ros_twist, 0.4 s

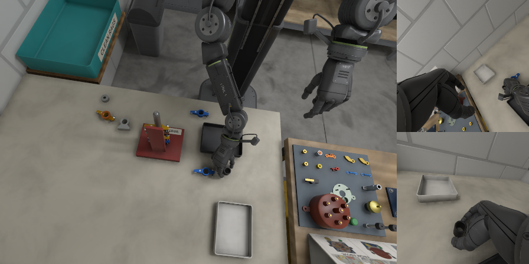R 640 -102 16, 30 36 -88, 77 -63 0, 23, tips 13 15 104, 13 64 105, 5 36 62, -8 34 55, -18 33 49. L 543 2 360, 0 0 -100, -100 0 0, 26, tips 12 -13 105, 13 -65 105, 5 -37 62, -9 -34 56, -18 -33 50. Base. Camera 823 -266 748, -40 5 -91, -11 99 11

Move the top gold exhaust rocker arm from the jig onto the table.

right_twist: {linear: {x: -0.001, y: -0.003, z: 0.002}, angular: {x: 0.00, y: 0.00, z: 0.00}}
right_gripper: {position: 0.023}
right_thumb: {thumb_x: 0.000, thumb_y: 0.000, thumb_z: 0.000}
right_index: {index_x: 0.000, index_y: 0.000, index_z: 0.000}
right_middle: {middle_x: 0.000, middle_y: 0.000, middle_z: 0.000}
right_ring: {ring_x: 0.000, ring_y: 0.000, ring_z: 0.000}
right_little: {little_x: 0.000, little_y: 0.000, little_z: 0.000}
left_twist: {linear: {x: 0.000, y: 0.000, z: 0.000}, angular: {x: 0.00, y: 0.00, z: 0.00}}
left_gripper: {position: 0.026}
left_thumb: {thumb_x: 0.000, thumb_y: 0.000, thumb_z: 0.000}
left_index: {index_x: 0.000, index_y: 0.000, index_z: 0.000}
left_middle: {middle_x: 0.000, middle_y: 0.000, middle_z: 0.000}
left_ring: {ring_x: 0.000, ring_y: 0.000, ring_z: 0.000}
left_little: {little_x: 0.000, little_y: 0.000, little_z: 0.000}
cmd_vel: {linear: {x: 0.000, y: 0.000}, angular: {z: 0.000}}
